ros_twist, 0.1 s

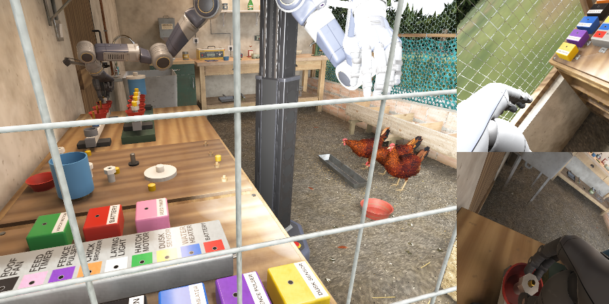R 432 -567 952, 1 0 -100, -71 -71 -1, 23, tips 15 27 124, 24 65 125, 6 65 125, -10 42 56, -22 42 51. L 321 551 1110, 0 0 -100, -77 -64 0, 96, tips 15 12 123, 21 -106 124, 4 -106 125, -13 -107 122, -28 -104 102. Base. Camera 953 811 1221, -64 -67 -38, -72 69 -2

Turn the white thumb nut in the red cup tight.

right_twist: {linear: {x: 0.000, y: 0.000, z: 0.000}, angular: {x: 0.00, y: 0.01, z: 0.12}}
right_gripper: {position: 0.009}
right_thumb: {thumb_x: -0.023, thumb_y: -0.060, thumb_z: 0.015}
right_index: {index_x: 0.004, index_y: 0.031, index_z: 0.007}
right_middle: {middle_x: 0.003, middle_y: 0.041, middle_z: 0.014}
right_ring: {ring_x: 0.000, ring_y: -0.009, ring_z: 0.000}
right_little: {little_x: 0.000, little_y: 0.000, little_z: 0.000}
left_twist: {linear: {x: 0.000, y: 0.000, z: 0.000}, angular: {x: 0.00, y: 0.00, z: 0.00}}
left_gripper: {position: 0.096}
left_thumb: {thumb_x: 0.000, thumb_y: 0.000, thumb_z: 0.000}
left_index: {index_x: 0.000, index_y: 0.000, index_z: 0.000}
left_middle: {middle_x: 0.000, middle_y: 0.000, middle_z: 0.000}
left_ring: {ring_x: 0.000, ring_y: 0.000, ring_z: 0.000}
left_little: {little_x: 0.000, little_y: 0.000, little_z: 0.000}
cmd_vel: {linear: {x: 0.000, y: 0.000}, angular: {z: 0.00}}
